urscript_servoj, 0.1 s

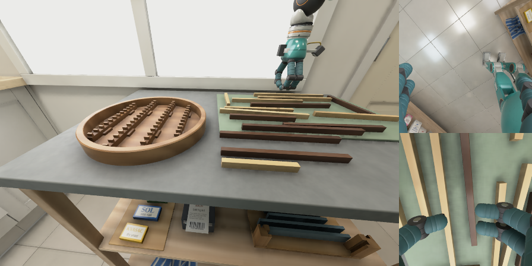R joints 32 114 -53 91 -62 65 38, 297 -618 73, -2 4 -100, -63 78 4, 31, tips 0 -29 130, 12 19 131, -12 19 131. L joints 61 101 -18 110 -64 114 -52, 321 403 312, 0 -1 -100, 0 -100 1, 126, tips 0 75 145, 12 -74 147, -12 -74 147. Torso joints 480. Base. Head -46 33. Camera 170 -64 195, 59 -61 -54, -72 -70 0
servoj([0.5587, 1.9927, -0.9303, 1.5853, -1.0818, 1.1271, 0.6639]) # right
rq_move(192) # right
set_thumb([0.000, -0.029, 0.130]) # right
set_index([0.012, 0.019, 0.131]) # right
set_middle([-0.012, 0.019, 0.131]) # right
servoj([1.0647, 1.7614, -0.3104, 1.9211, -1.1175, 1.9975, -0.9139]) # left
rq_move(0) # left
set_thumb([0.000, 0.075, 0.145]) # left
set_index([0.012, -0.074, 0.147]) # left
set_middle([-0.012, -0.074, 0.147]) # left
set_torso([0.480])
set_base([0.000, 0.000, 0.0000])
set_head([-0.8004, 0.5673])

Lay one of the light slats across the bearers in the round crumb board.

servoj([0.5683, 1.9564, -0.9087, 1.5608, -1.1236, 1.1473, 0.6873]) # right
rq_move(208) # right
set_thumb([0.000, -0.024, 0.129]) # right
set_index([0.012, 0.017, 0.131]) # right
set_middle([-0.012, 0.016, 0.131]) # right
set_head([-0.7989, 0.5672])
